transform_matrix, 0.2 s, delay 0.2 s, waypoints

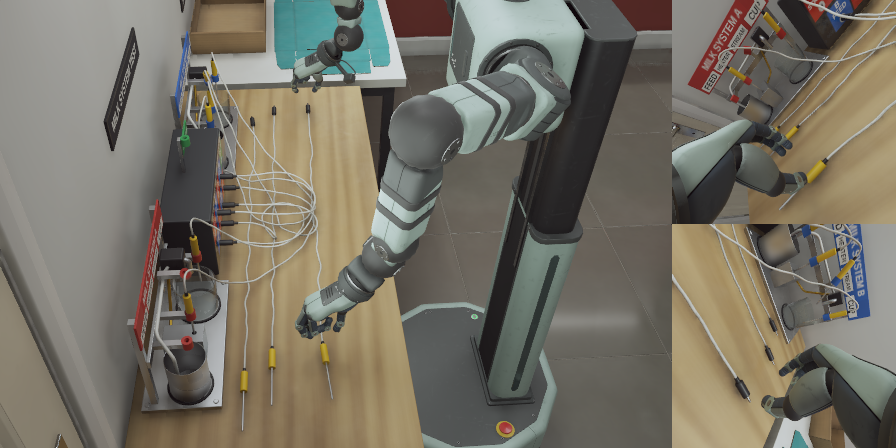R 399 -434 71, 3 -34 -94, 100 5 2, 20, tips 13 19 105, 13 64 106, 5 37 62, -8 34 55. L 397 343 73, -1 1 -100, -100 -8 1, 34, tips 13 -18 105, 20 -64 106, 5 -64 106, -8 -34 55. Base. Camera 437 1113 1039, -6 -73 -68, -100 7 1
right matrix: -0.039 0.999 0.033 0.399 0.939 0.048 -0.339 -0.434 -0.341 0.017 -0.940 0.071; gripper: 0.020; thumb: 0.013 0.019 0.105; index: 0.013 0.064 0.106; middle: 0.005 0.037 0.062; ring: -0.008 0.034 0.055
left matrix: 0.083 -0.996 -0.014 0.397 -0.996 -0.083 0.013 0.343 -0.014 0.012 -1.000 0.073; gripper: 0.034; thumb: 0.013 -0.018 0.105; index: 0.020 -0.064 0.106; middle: 0.005 -0.064 0.106; ring: -0.008 -0.034 0.055
base: 0.000 0.000 0.000

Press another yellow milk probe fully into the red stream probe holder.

right matrix: -0.047 0.998 0.037 0.399 0.939 0.057 -0.339 -0.434 -0.340 0.019 -0.940 0.065; gripper: 0.001; thumb: 0.013 0.022 0.105; index: 0.013 0.056 0.105; middle: 0.006 0.037 0.063; ring: -0.008 0.034 0.056
left matrix: 0.083 -0.996 -0.013 0.397 -0.996 -0.083 0.013 0.343 -0.014 0.012 -1.000 0.067; gripper: 0.025; thumb: 0.013 -0.023 0.105; index: 0.020 -0.056 0.105; middle: 0.005 -0.056 0.106
base: 0.000 0.000 -0.001
